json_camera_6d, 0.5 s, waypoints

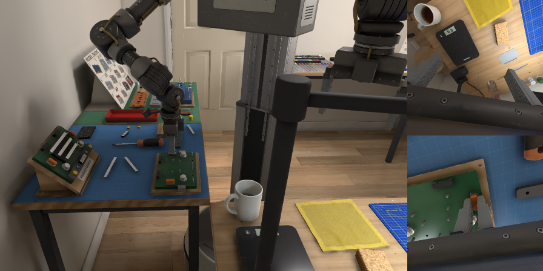R -114 47 1064, -1 88 47, -6 -47 88, 10. L 295 -41 572, -2 88 47, 81 29 -51, 110. Camera 590, 2 -88 -47
{"right": {"position": [-0.114, 0.047, 1.064], "rotation": [-0.998, 0.017, -0.054, -0.056, -0.472, 0.880], "gripper": 0.010}, "left": {"position": [0.295, -0.041, 0.572], "rotation": [0.587, -0.371, 0.719, 0.809, 0.286, -0.513], "gripper": 0.110}}

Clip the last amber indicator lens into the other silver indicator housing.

{"right": {"position": [-0.114, 0.053, 1.069], "rotation": [-0.998, 0.017, -0.054, -0.055, -0.470, 0.881], "gripper": 0.000}, "left": {"position": [0.295, -0.041, 0.572], "rotation": [0.586, -0.372, 0.720, 0.810, 0.286, -0.512], "gripper": 0.110}}
